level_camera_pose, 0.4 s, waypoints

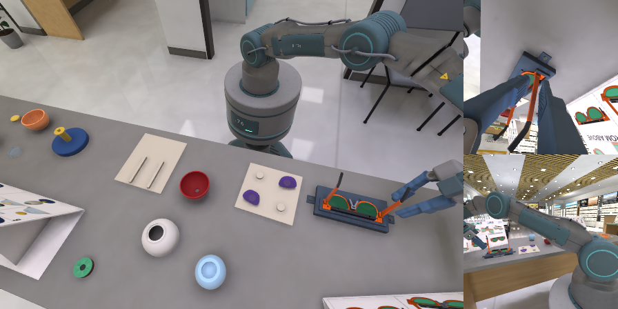R 396 566 200, -55 84 -6, 5 -4 -100, 21. Base. Camera 644, -4 83 56, 100 5 0
R599642300445584494505496400021 B500500500

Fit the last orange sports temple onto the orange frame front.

R603630309462590478524487404050
